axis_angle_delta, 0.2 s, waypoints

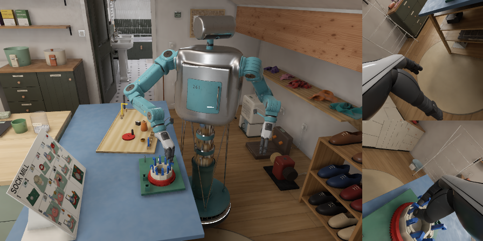R 520 -51 113, 4 6 -100, 68 73 7, 5, tips 15 32 124, 16 58 126, 6 45 63. L 192 365 90, -14 -3 -99, -99 -5 14, 96, tips 15 12 123, 21 -106 124, 4 -106 125. Base. Camera 1375 311 794, -84 -30 -45, -34 94 1

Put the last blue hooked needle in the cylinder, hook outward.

right position: 0.3 -0.9 2.0; gripper: 1.0; thumb: 0.0 -0.4 0.0; index: -0.1 0.7 0.0; middle: 0.0 -0.2 0.4
left position: 0.0 0.0 0.0
base: 0.0 0.0 0.0
